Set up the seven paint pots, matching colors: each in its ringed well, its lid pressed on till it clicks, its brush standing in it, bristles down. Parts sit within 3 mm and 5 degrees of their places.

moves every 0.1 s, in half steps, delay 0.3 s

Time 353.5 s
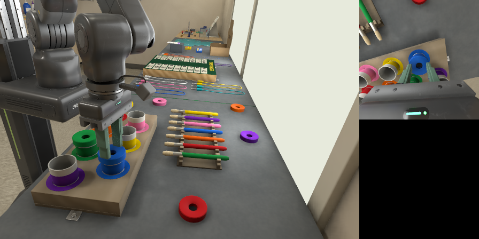C527 R470573353501600500471500404038e445440402

R498516504
R498504504
R498496504
R498488504
R499486502
hold
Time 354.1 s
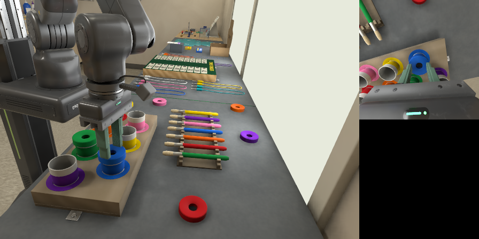C527 R470573353500600500471500404038e444440403

hold
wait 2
R499488502500500500540
R504480500
R519482494
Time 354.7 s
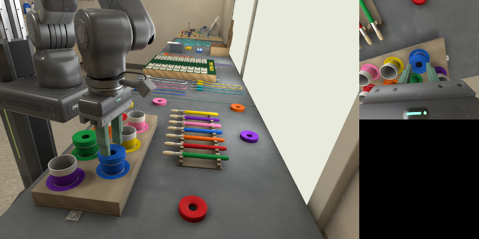C527 R470571353500600500471500404038e443439403

R539492486
R559504477
R579516469
R587522466
